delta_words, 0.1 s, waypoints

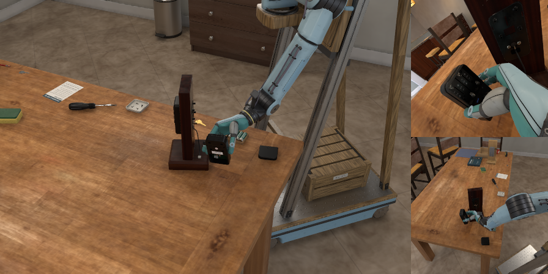R 34 941 1157, -24 42 -87, -96 2 28, 61, tips 19 14 128, 24 90 128, 0 90 132, -13 107 122, -28 104 102. Camera 1069, -1 61 79, 100 2 0

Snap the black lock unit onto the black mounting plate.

R right 5 up 5 away 20 tipnear 5 cw 11 tipright 2 close 14t502548488i499472499m501481498r500500500
